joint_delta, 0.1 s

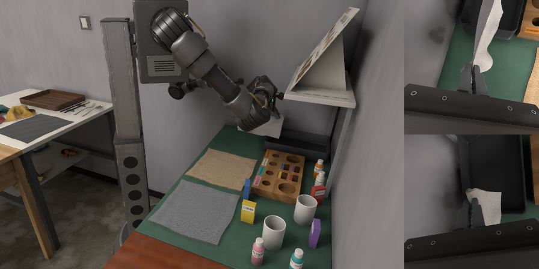R joints 42 12 -59 92 -40 -74 137, 594 -20 168, 64 10 -76, -41 -79 -45, 4. L joints 10 14 -38 124 -33 -93 39, 439 92 169, 57 -9 -81, -49 -83 -26, 4. Torso joints 859. Base. Camera -19 -1111 668, 19 87 -45, 98 -21 1

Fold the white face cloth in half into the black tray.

R484485555516453471493496 L481470535524519469435496 T484 B500500500
